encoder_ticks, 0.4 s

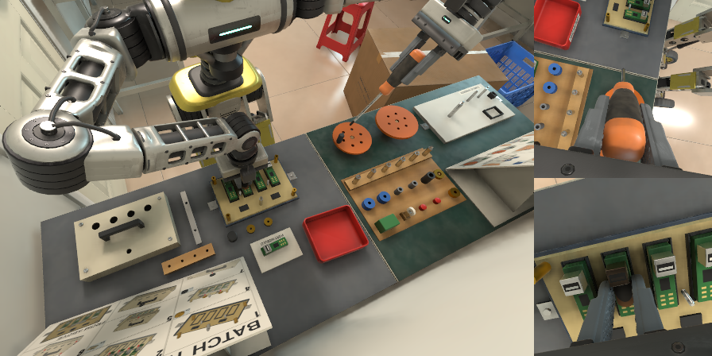R joints 101 29 -117 126 -95 67 101, 306 -86 831, 0 0 -100, 8 100 0, 19. L joints 96 75 -66 108 127 -100 -51, 350 271 1086, -4 -49 -87, -100 8 0, 29. Torso joints 359. Base. Camera 607 -212 1451, -40 26 -88, 48 88 5
3198,2377,715,3486,969,2809,3198,19,3139,2905,1297,3274,3495,907,1473,29,359,0,0,2048

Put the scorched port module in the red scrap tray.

3236,2387,743,3499,1021,2830,3185,0,3139,2906,1298,3274,3495,908,1472,1,359,0,0,2048
